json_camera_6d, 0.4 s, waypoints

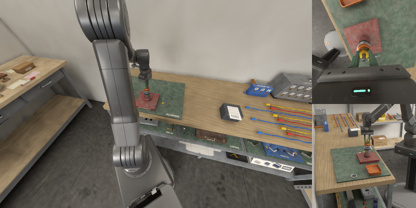R -74 -138 786, 0 64 77, 41 -70 58, 26. Base. Camera 708, 0 -63 -77
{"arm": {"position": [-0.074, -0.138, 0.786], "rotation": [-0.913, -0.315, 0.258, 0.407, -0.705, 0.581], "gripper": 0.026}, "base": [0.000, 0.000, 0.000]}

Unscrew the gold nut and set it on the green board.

{"arm": {"position": [-0.074, -0.138, 0.786], "rotation": [-0.888, 0.355, -0.293, -0.460, -0.685, 0.565], "gripper": 0.013}, "base": [0.000, 0.000, 0.000]}
